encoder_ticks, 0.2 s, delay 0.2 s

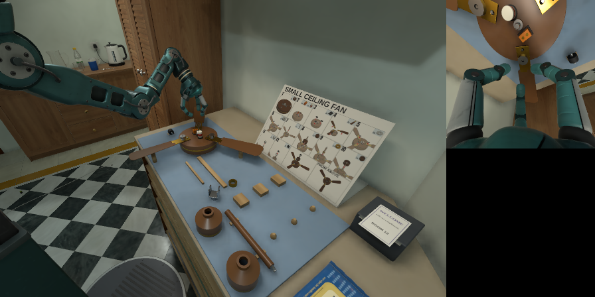R joints -3 47 72 -46 -112 -96, 623 -52 148, 15 -4 -99, 15 99 -2, 42, tips 0 -30 153, 25 15 152, -25 15 152. Torso joints 698. Base. Camera -99 -572 566, 72 39 -58, 46 -89 -2
2013,2586,2868,1522,770,952,42,0,-30,153,25,15,152,-25,15,152,698,0,0,2048

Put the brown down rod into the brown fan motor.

2014,2581,2885,1520,764,945,42,0,-30,153,25,14,152,-26,15,152,698,-47,1,2010
